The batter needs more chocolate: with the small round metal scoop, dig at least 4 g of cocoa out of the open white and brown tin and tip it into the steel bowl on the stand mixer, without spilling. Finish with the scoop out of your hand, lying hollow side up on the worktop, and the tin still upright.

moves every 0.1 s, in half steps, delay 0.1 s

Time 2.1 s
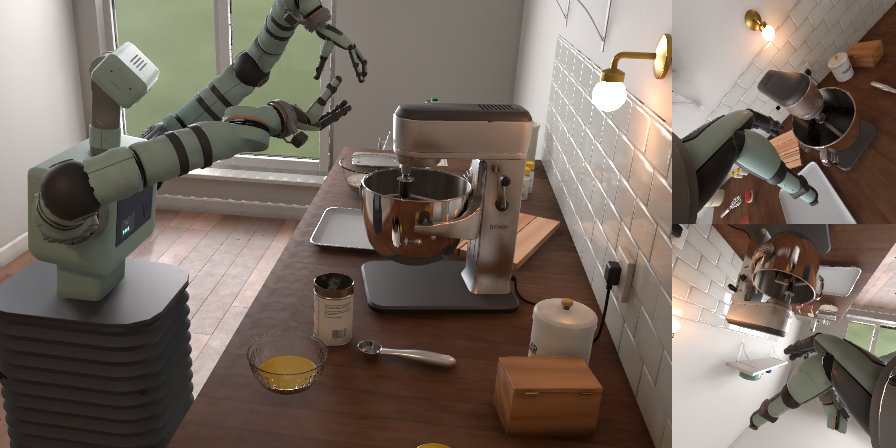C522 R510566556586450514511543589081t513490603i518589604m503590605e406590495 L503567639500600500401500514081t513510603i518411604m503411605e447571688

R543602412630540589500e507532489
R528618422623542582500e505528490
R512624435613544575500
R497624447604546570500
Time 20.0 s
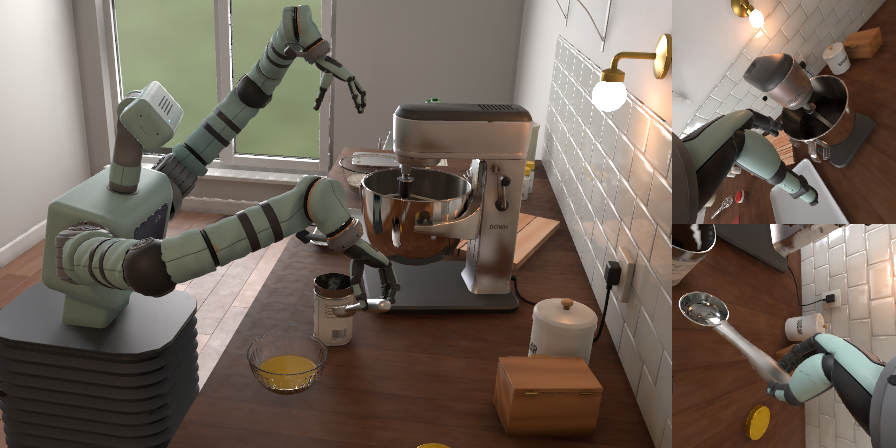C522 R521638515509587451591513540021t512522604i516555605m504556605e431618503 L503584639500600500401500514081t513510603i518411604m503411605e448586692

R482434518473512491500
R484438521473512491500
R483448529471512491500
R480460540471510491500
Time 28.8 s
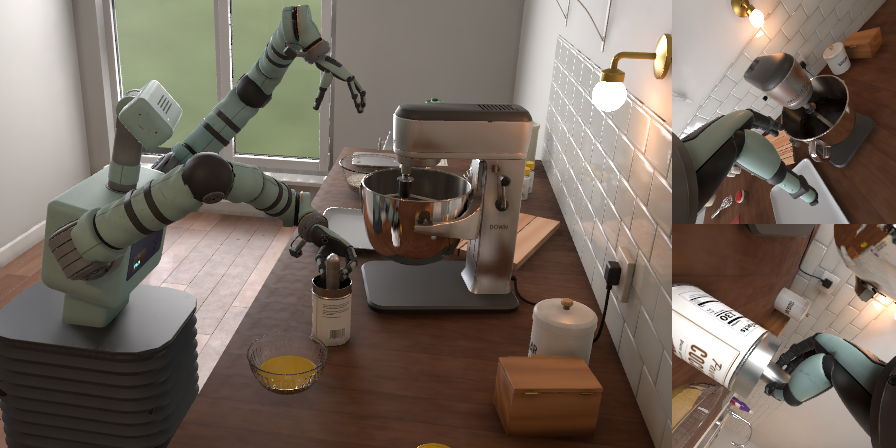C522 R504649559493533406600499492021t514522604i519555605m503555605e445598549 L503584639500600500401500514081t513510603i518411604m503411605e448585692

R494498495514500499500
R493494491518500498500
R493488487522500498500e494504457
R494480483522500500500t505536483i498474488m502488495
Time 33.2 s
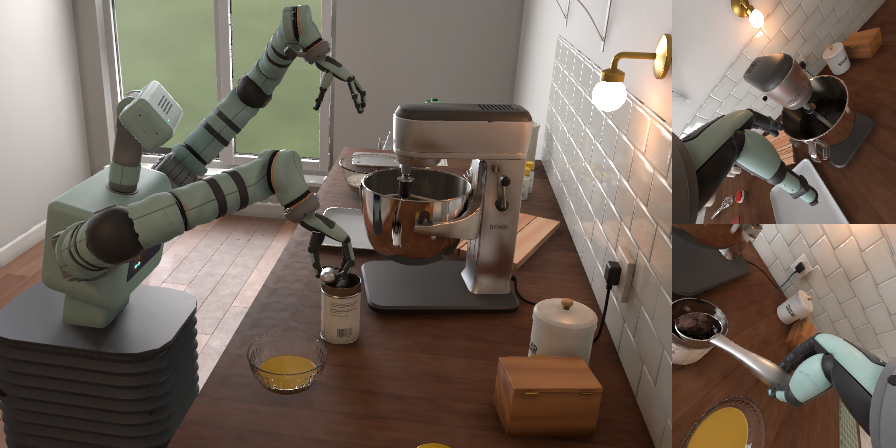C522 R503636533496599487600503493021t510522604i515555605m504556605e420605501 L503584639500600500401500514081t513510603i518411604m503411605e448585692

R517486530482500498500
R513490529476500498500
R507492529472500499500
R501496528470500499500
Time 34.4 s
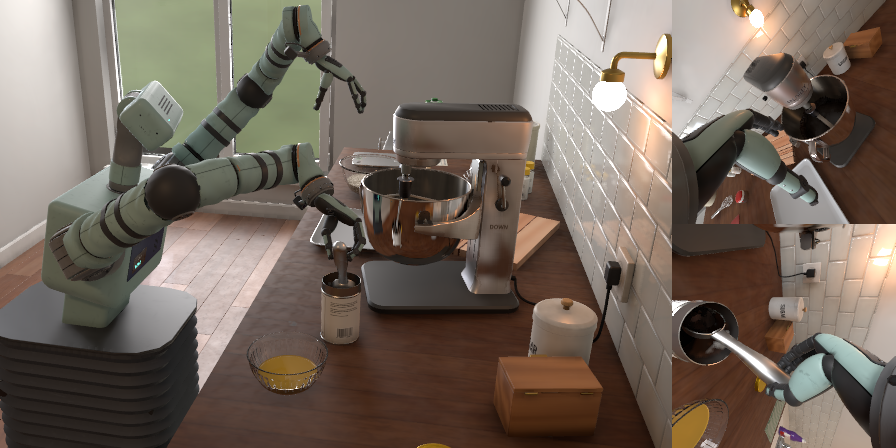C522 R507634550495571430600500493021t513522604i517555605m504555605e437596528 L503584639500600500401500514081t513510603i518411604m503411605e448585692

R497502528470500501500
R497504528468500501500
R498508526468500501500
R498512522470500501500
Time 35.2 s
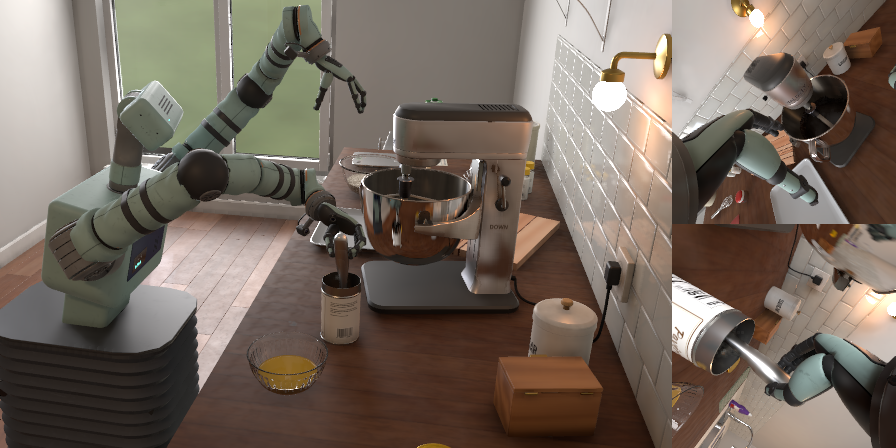C522 R508640560494534406600498494021t514522604i517555605m504555605e444597548 L503584639500600500401500514081t513510603i518411604m503411605e448585692

R496530500
R496530500
R498526504502500500500
R497512506510500501500
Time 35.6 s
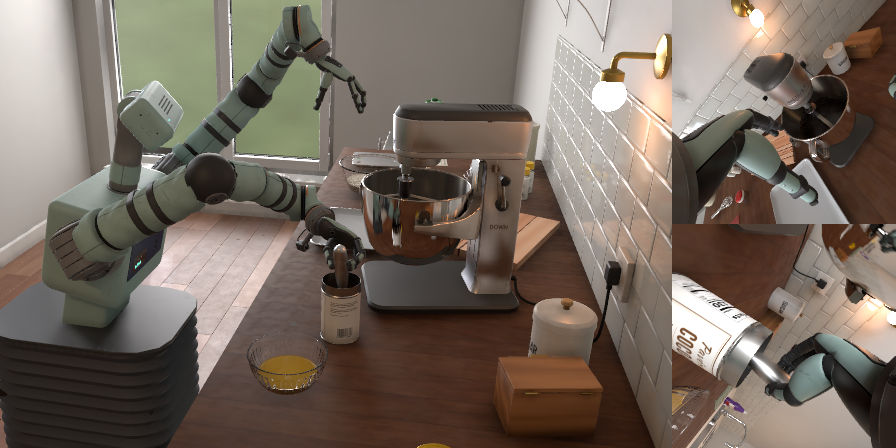C522 R508647560494531405600498493021t514522604i517555605m504555605e446600551 L503584639500600500401500514081t513510603i518411604m503411605e448585692

R497500506518500500500
R498490504524500498500
R496484500528500499500
R497482492528500499500
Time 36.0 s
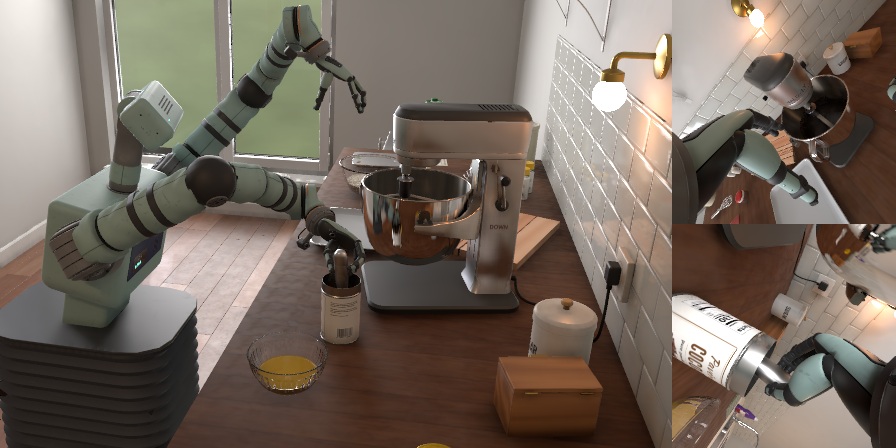C522 R508647562494544410600498493021t514522604i517555605m504555605e445598546 L503584639500600500401500514081t513510603i518411604m503411605e448585692

R497480488526500499500
R497482486522500500500
R495484485516500500500
R495486489510500499500
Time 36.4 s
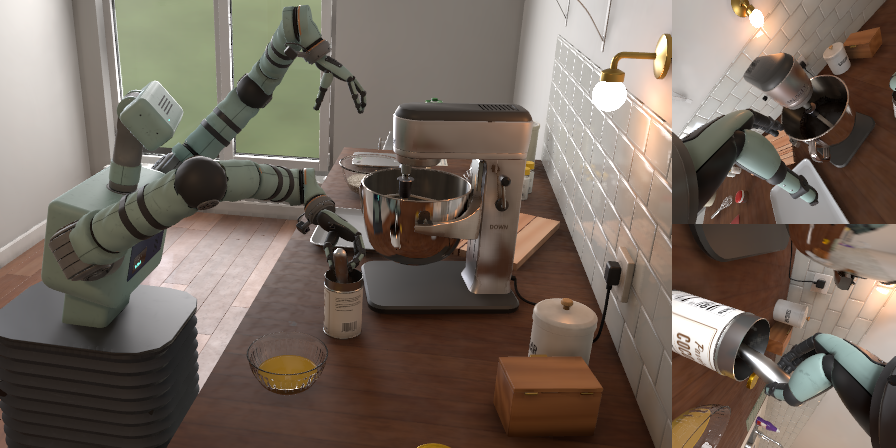C522 R508645560495560420600499493021t514522604i517555605m504555605e442597538 L503584639500600500401500514081t513510603i518411604m503411605e448586692

R497488494506500499500
hold
hold
hold
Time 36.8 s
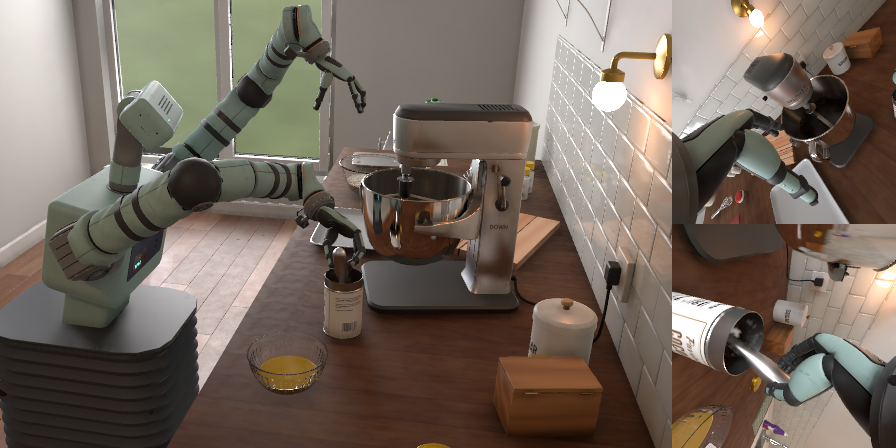C522 R507643559495563422600499493021t514522604i517555605m504555605e442597537 L503584639500600500401500514081t513510603i518411604m503411605e448585692

hold
hold
R496496498
hold
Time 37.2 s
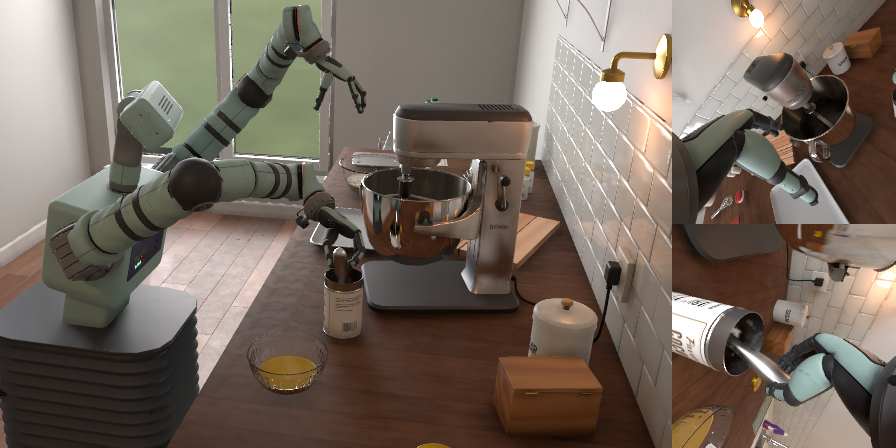C522 R507643558495563422600499493021t514522604i517555605m504555605e442597536 L503584639500600500401500514081t513510603i518411604m503411605e448585692

Rt503535483i500476489m500489495
hold
hold
hold
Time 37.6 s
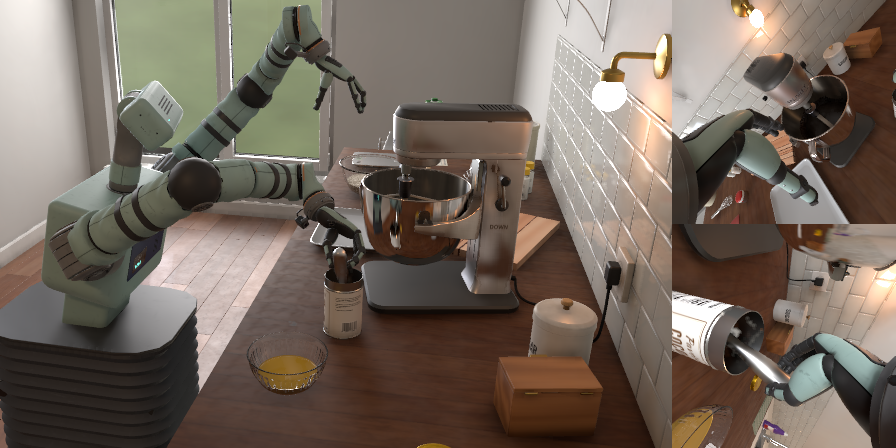C522 R507643558495563422600499493021t513522604i517555605m504555605e442597536 L503584639500600500401500514081t513510603i518411604m503411605e448585692

hold
hold
hold
hold
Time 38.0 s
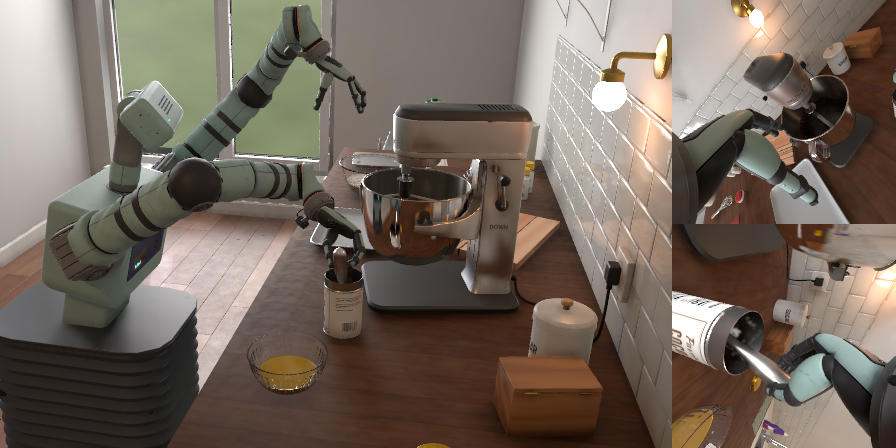C522 R507643558495563422600499493021t513522604i517555605m504555605e442597536 L503584639500600500401500514081t513510603i518411604m503411605e448585692

hold
hold
hold
hold
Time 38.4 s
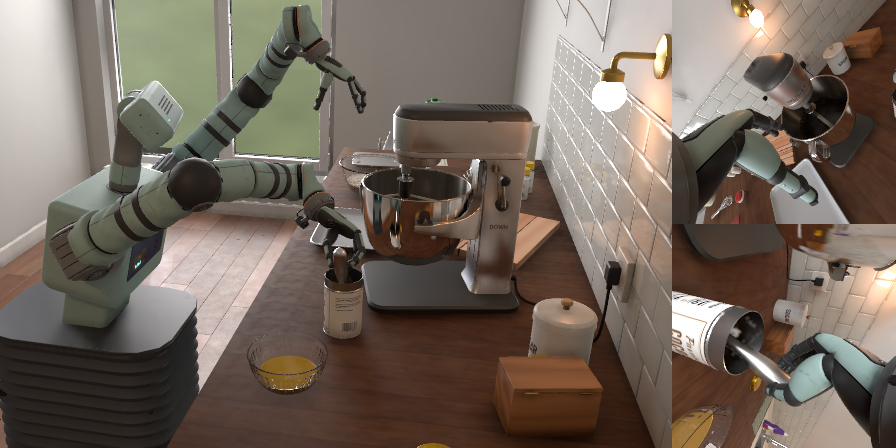C522 R507643558495563422600499493021t513522604i517555605m504555605e442597536 L503584639500600500401500514081t513510603i518411604m503411605e448585692

hold
hold
hold
hold
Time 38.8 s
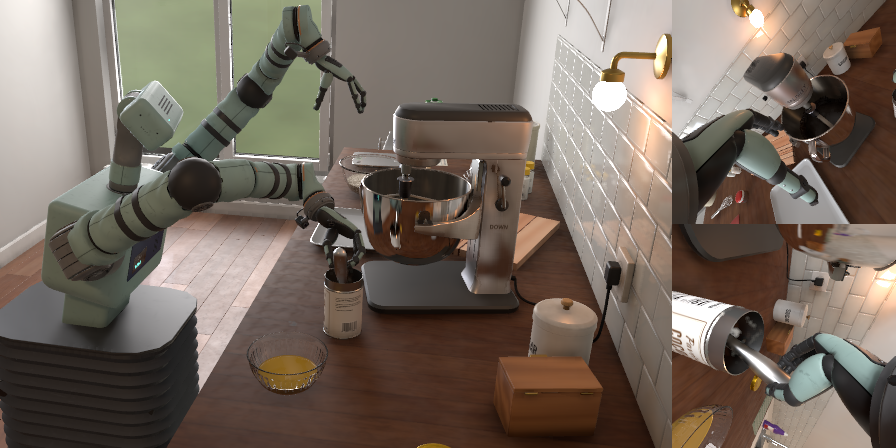C522 R507643558495563422600499493021t513522604i517555605m504555605e442597536 L503584639500600500401500514081t513510603i518411604m503411605e448585692

hold
hold
hold
hold
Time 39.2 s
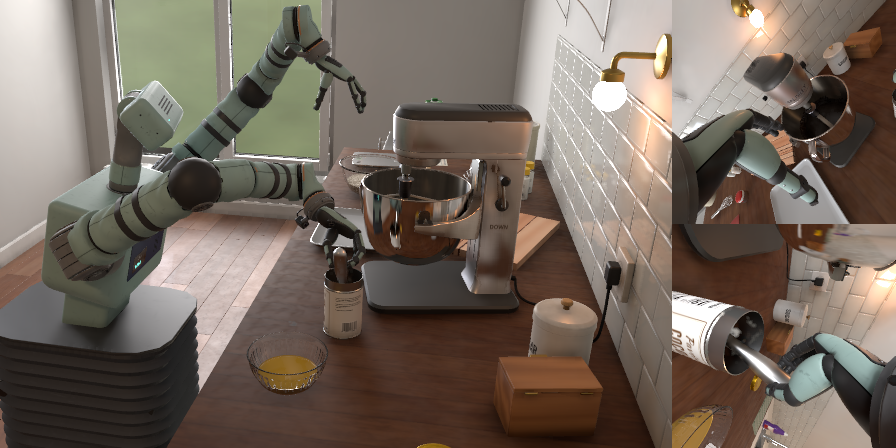C522 R507643558495563422600499493021t513522604i517555605m504555605e442597536 L503584639500600500401500514081t513510603i518411604m503411605e448585692

hold
hold
hold
hold
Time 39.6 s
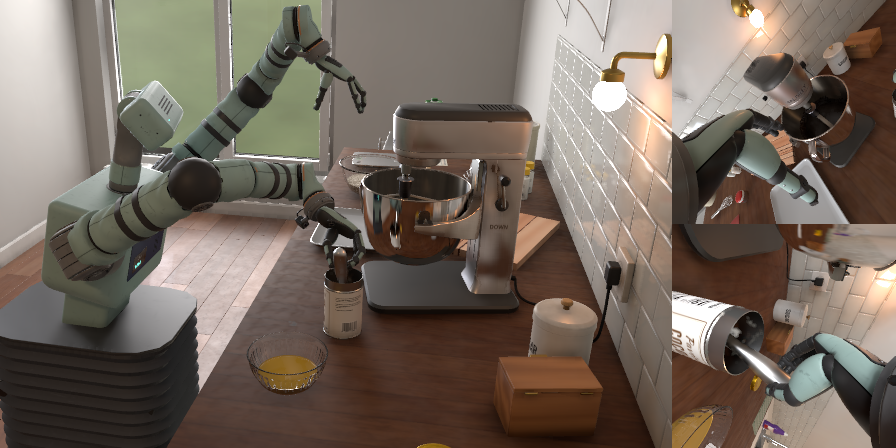C522 R507643558495563422600499493021t513522604i517555605m504555605e442597536 L503584639500600500401500514081t513510603i518411604m503411605e448585692

hold
hold
hold
hold
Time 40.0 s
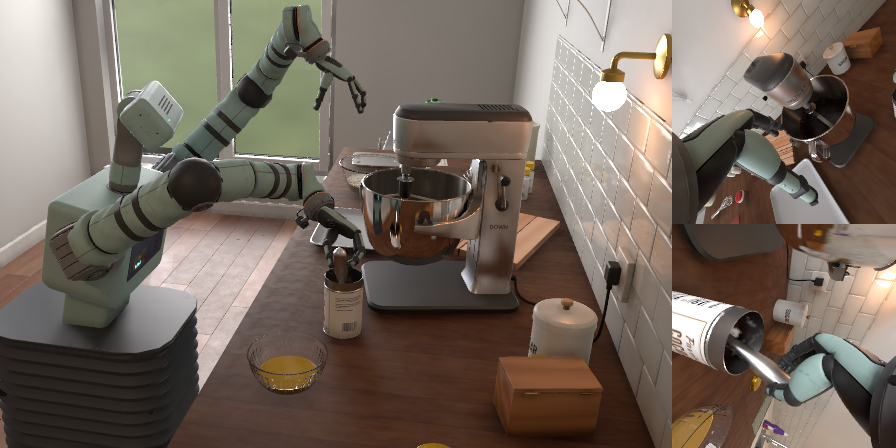C522 R507643558495563422600499493021t513522604i517555605m504555605e442597536 L503584639500600500401500514081t513510603i518411604m503411605e448585692

hold
hold
hold
hold
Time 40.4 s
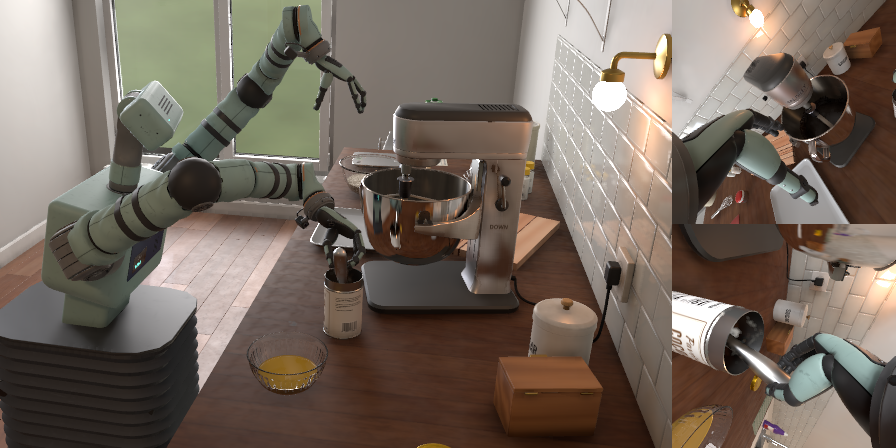C522 R507643558495563422600499493021t513522604i517555605m504555605e442597536 L503584639500600500401500514081t513510603i518411604m503411605e448585692

hold
hold
hold
hold
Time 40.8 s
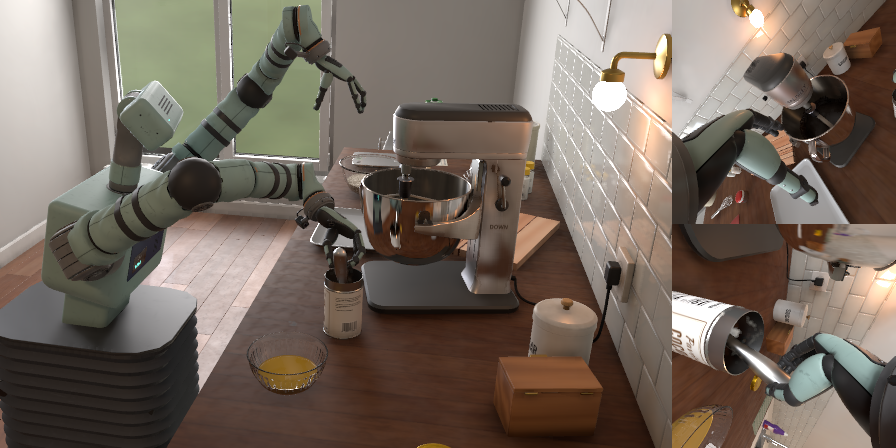C522 R507643558495563422600499493021t513522604i517555605m504555605e442597536 L503584639500600500401500514081t513510603i518411604m503411605e448585692

hold
hold
hold
hold
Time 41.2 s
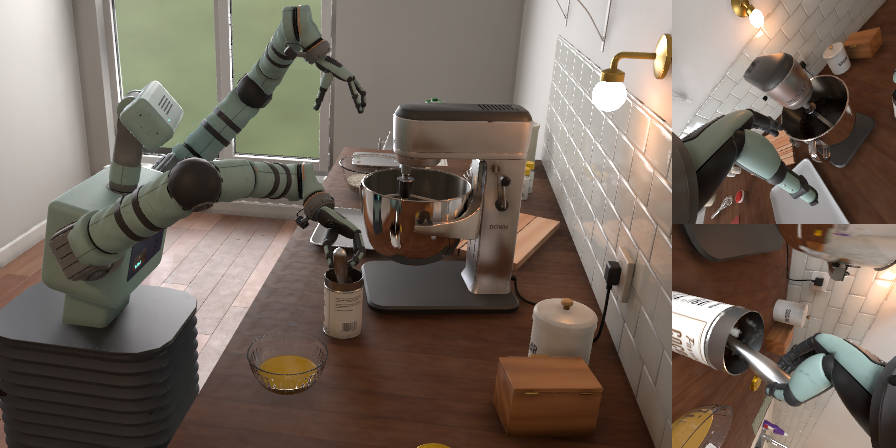C522 R507643558495563422600499493021t513522604i517555605m504555605e442597536 L503584639500600500401500514081t513510603i518411604m503411605e448585692

hold
hold
hold
hold
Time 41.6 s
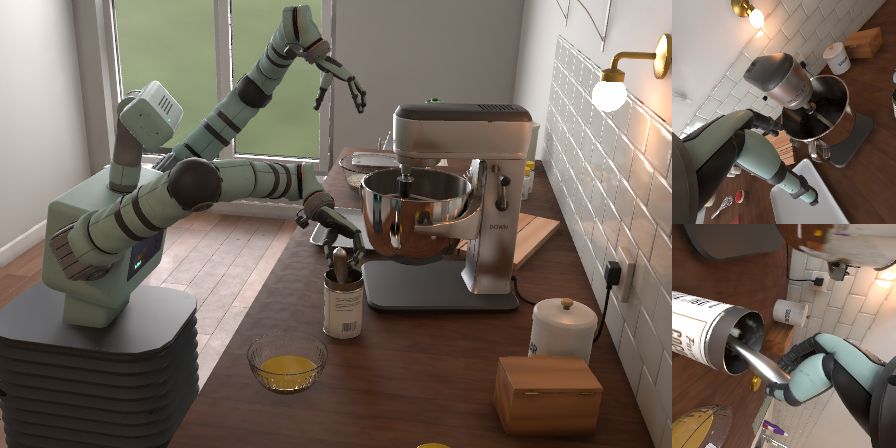C522 R507643558495563422600499493021t513522604i517555605m504555605e442597536 L503584639500600500401500514081t513510603i518411604m503411605e448585692

hold
hold
Rt502535483m500489496
hold
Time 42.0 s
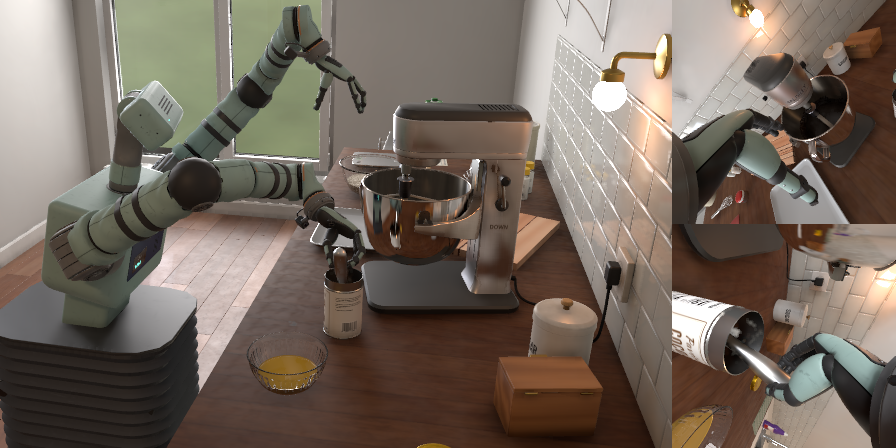C522 R507643558495563422600499493021t513522604i517555605m504555605e442597536 L503584639500600500401500514081t513510603i518411604m503411605e448585692

hold
hold
hold
hold
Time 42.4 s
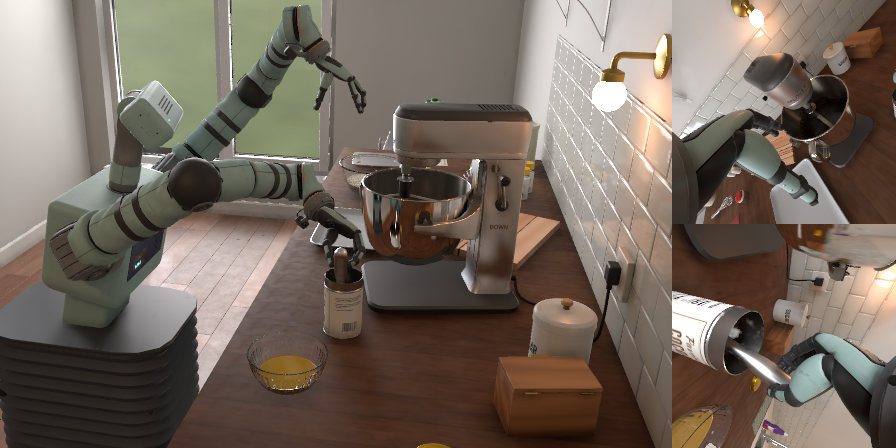C522 R507643558495563422600499493021t511522604i517555605m503556605e442597536 L503584639500600500401500514081t513510603i518411604m503411605e448585692

hold
Rt506535483
hold
hold
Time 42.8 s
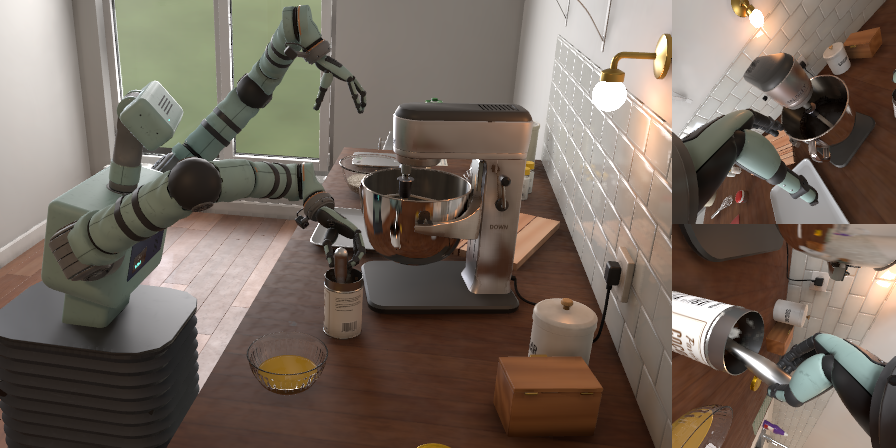C522 R507643558495563422600499493021t511522604i517555605m503556605e442597536 L503584639500600500401500514081t513510603i518411604m503411605e448585692

hold
hold
hold
hold
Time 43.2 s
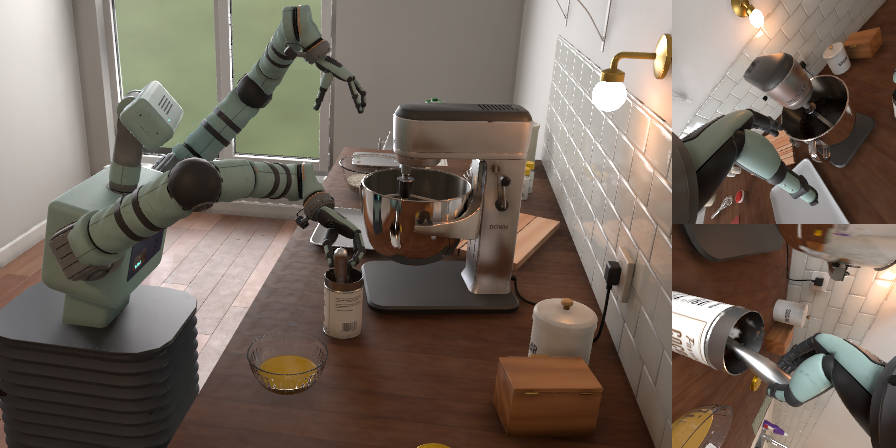C522 R507643558495563422600499493021t511522604i517555605m503555605e442597536 L503584639500600500401500514081t513510603i518411604m503411605e448585692

hold
hold
hold
hold
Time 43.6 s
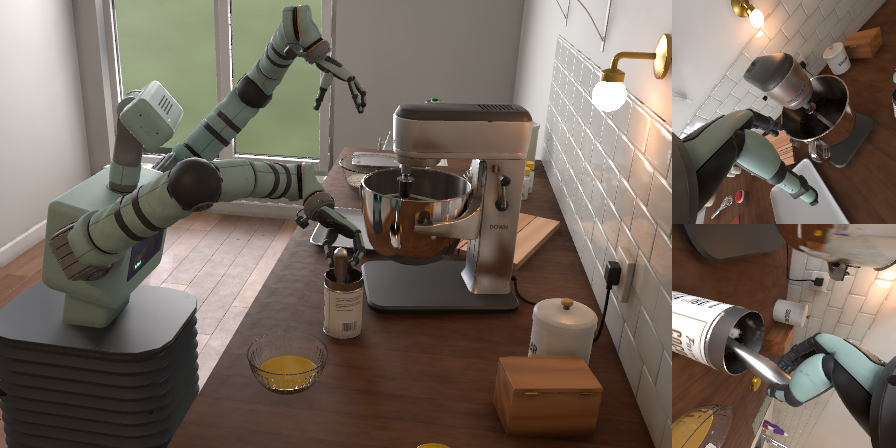C522 R507643558495563422600499493021t511522604i517555605m503555605e442597536 L503584639500600500401500514081t513510603i518411604m503411605e448585692

hold
Rt507535483
hold
hold
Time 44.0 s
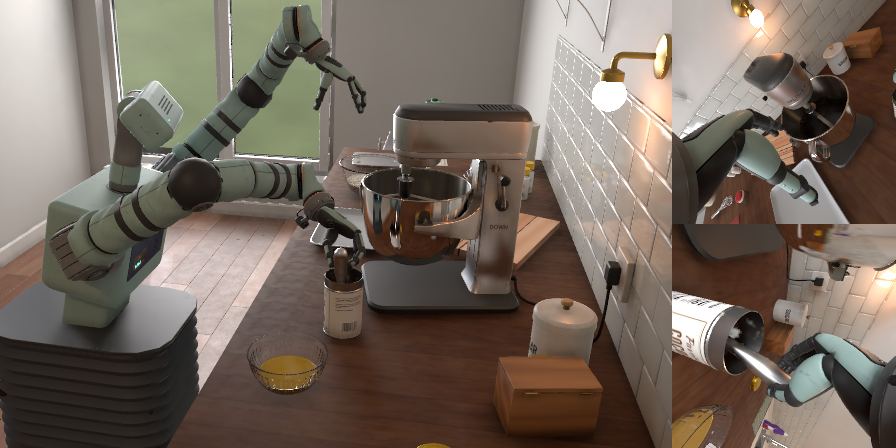C522 R507643558495563422600499493021t512522604i517555605m503555605e442597536 L503584639500600500401500514081t513510603i518411604m503411605e448585692

hold
hold
hold
hold
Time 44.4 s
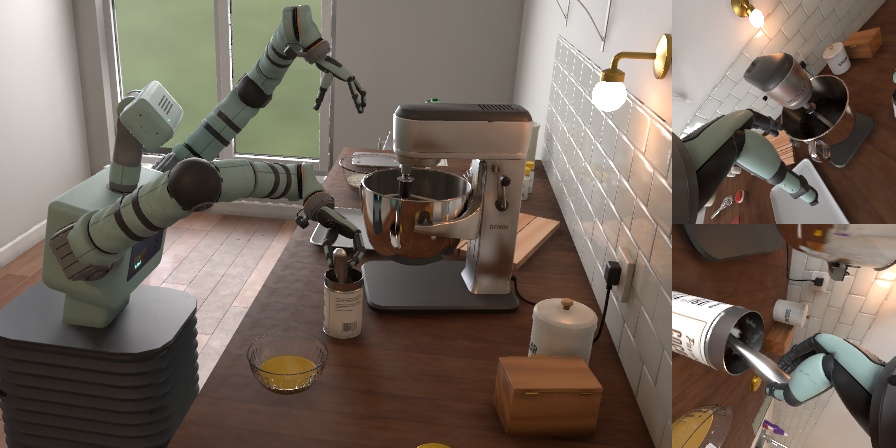C522 R507643558495563422600499493021t513522604i517555605m503555605e442597536 L503584639500600500401500514081t513510603i518411604m503411605e448585692

hold
hold
hold
hold
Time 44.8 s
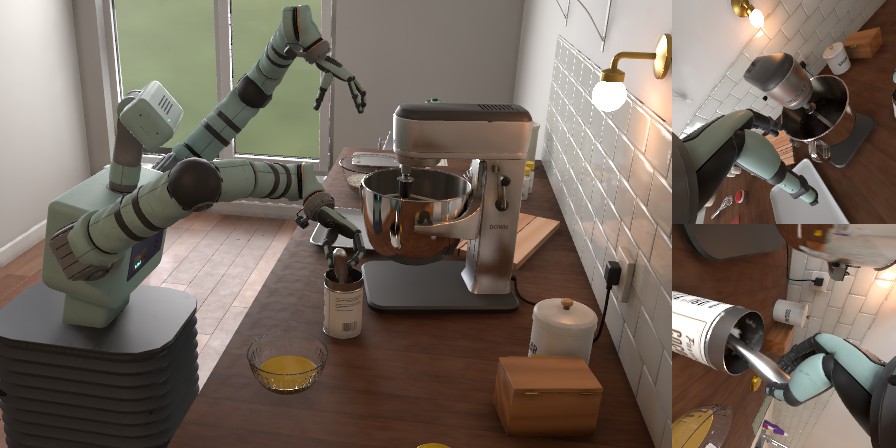C522 R507643558495563422600499493021t514522604i517555605m503555605e442597536 L503584639500600500401500514081t513510603i518411604m503411605e448585692

hold
hold
Rt503535483
hold
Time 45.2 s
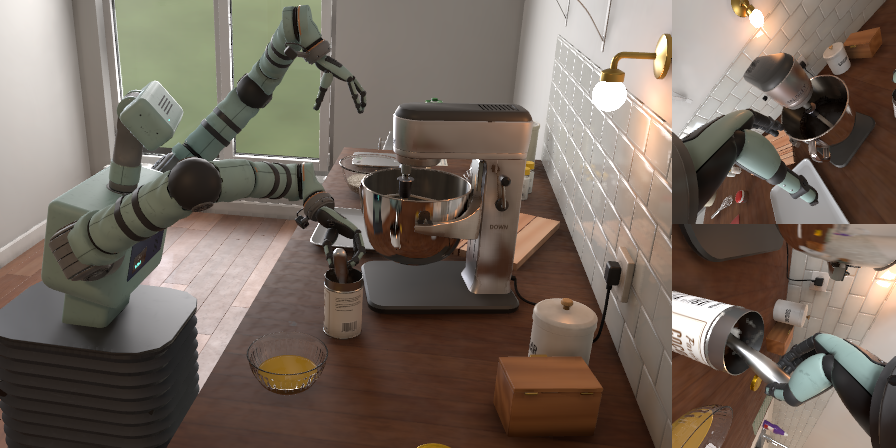C522 R507643558495563422600499493021t514522604i517555605m503555605e442597536 L503584639500600500401500514081t513510603i518411604m503411605e448585692

hold
hold
hold
hold
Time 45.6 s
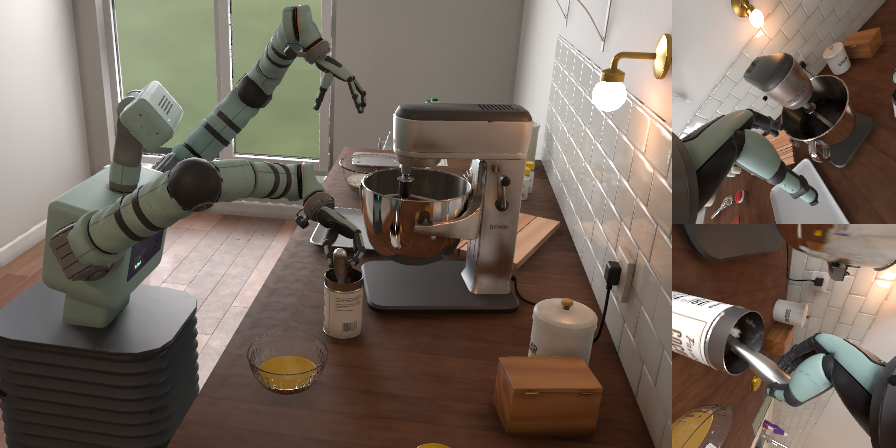C522 R507643558495563422600499493021t513522604i517555605m503555605e442597536 L503584639500600500401500514081t513510603i518411604m503411605e448585692

hold
hold
hold
hold
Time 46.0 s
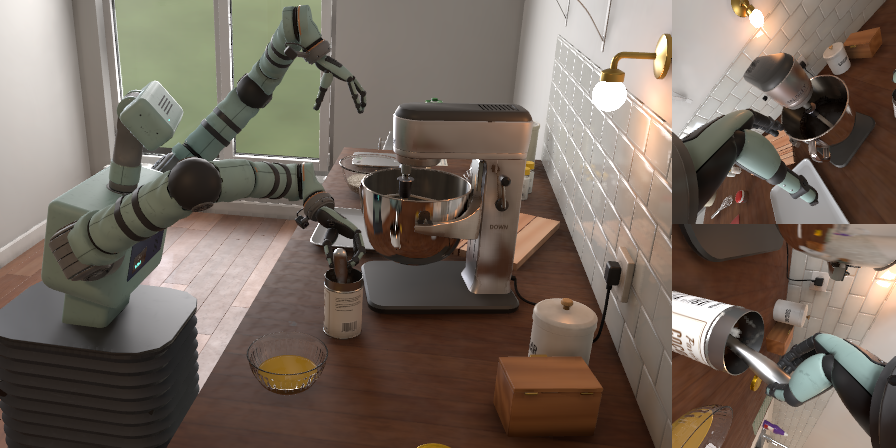C522 R507643558495563422600499493021t513522604i517555605m503555605e442597536 L503584639500600500401500514081t513510603i518411604m503411605e448585692

hold
hold
hold
hold
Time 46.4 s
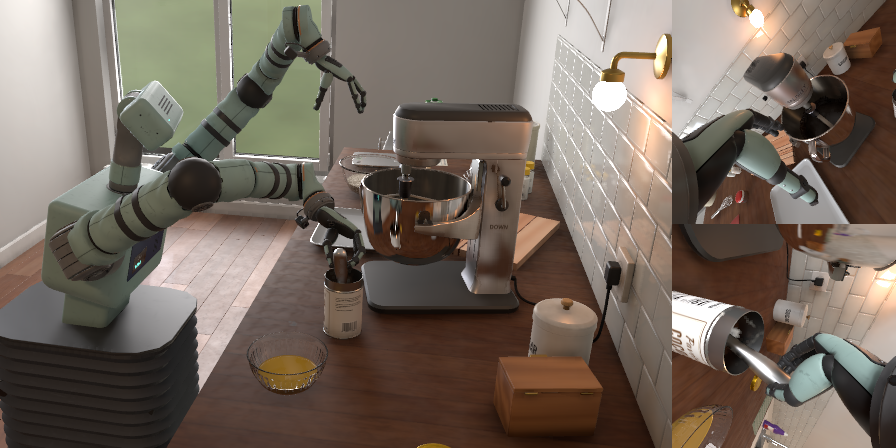C522 R507643558495563422600499493021t513522604i517555605m503555605e442597536 L503584639500600500401500514081t513510603i518411604m503411605e448585692

hold
hold
hold
hold
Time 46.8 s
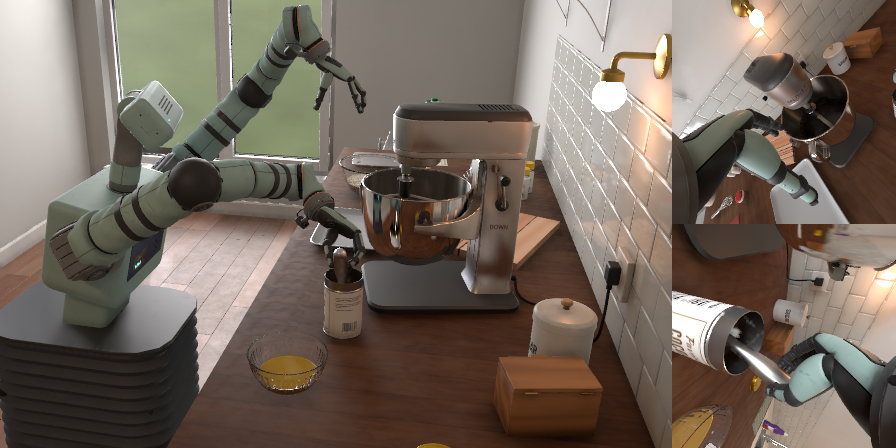C522 R507643558495563422600499493021t513522604i517555605m503555605e442597536 L503584639500600500401500514081t513510603i518411604m503411605e448585692

hold
hold
hold
hold
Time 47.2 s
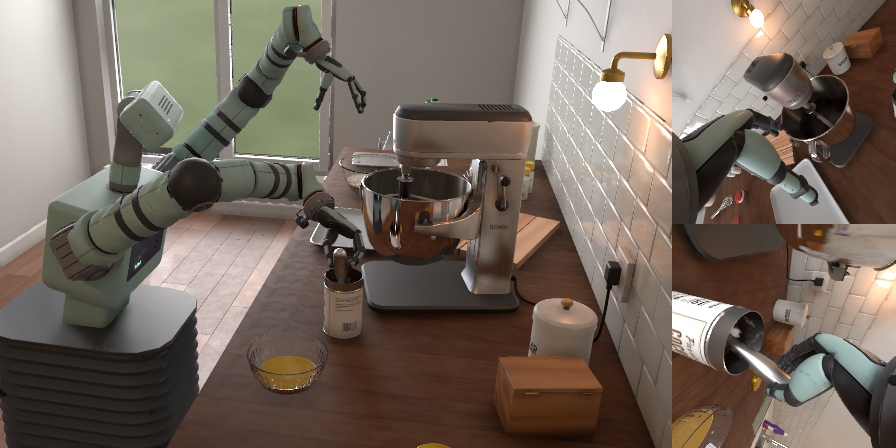C522 R507643558495563422600499493021t513522604i517555605m503555605e442597536 L503584639500600500401500514081t513510603i518411604m503411605e448585692

hold
hold
hold
R498496500
